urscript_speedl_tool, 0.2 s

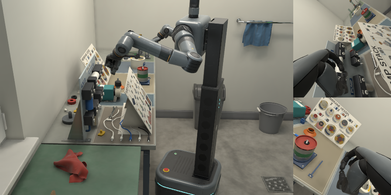R 57 748 2560, -3 100 -1, -100 -3 1, 1, tips 17 32 107, 25 56 109, 6 44 65, -13 42 59. L -185 605 1668, -31 95 -3, 34 9 -94, 7, tips 17 -28 108, 25 -59 109, 6 -44 68, -13 -41 61. Base. Camera 949, 1 41 91, 100 -1 0

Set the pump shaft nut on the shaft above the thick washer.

speedl(in_tool([0.000, 0.000, 0.000, 0.00, 0.00, 0.00]), a=5) # right
rq_move(255) # right
set_thumb([0.000, 0.000, 0.000]) # right
set_index([0.000, 0.000, 0.000]) # right
set_middle([0.000, 0.000, 0.000]) # right
set_ring([0.000, 0.000, 0.000]) # right
speedl(in_tool([0.013, -0.030, 0.005, 0.00, 0.00, 0.00]), a=5) # left
rq_move(247) # left
set_thumb([0.000, 0.000, 0.000]) # left
set_index([0.000, 0.000, 0.000]) # left
set_middle([0.000, 0.000, 0.000]) # left
set_ring([0.000, 0.000, 0.000]) # left
set_base([0.000, 0.000, 0.00])
